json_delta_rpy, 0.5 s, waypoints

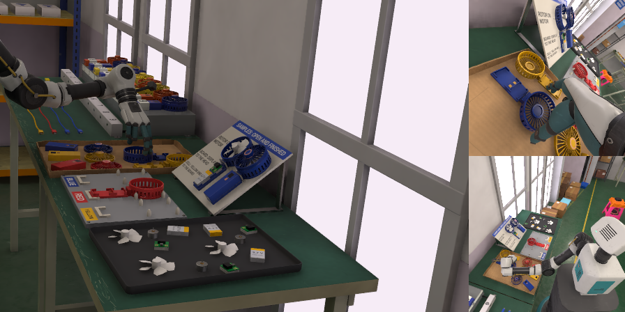R 524 -279 49, 0 0 -100, -11 -99 0, 96, tips 15 -12 123, 24 105 124, 6 106 125, -10 41 66, -21 39 59. Base. Camera -685 -1970 645, 66 69 -28, 74 -67 9

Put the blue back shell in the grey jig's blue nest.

{"arm": {"position": {"x": -0.1, "y": 0.4, "z": -17.7}, "thumb": {"thumb_x": -0.1, "thumb_y": -0.2, "thumb_z": 0.4}, "index": {"index_x": 0.2, "index_y": 1.0, "index_z": -0.3}, "middle": {"middle_x": 0.0, "middle_y": 0.7, "middle_z": 0.0}, "little": {"little_x": 0.2, "little_y": 0.1, "little_z": 0.0}}, "base": {"forward": -0.1, "left": 0.0, "turn_left": 0.0}}
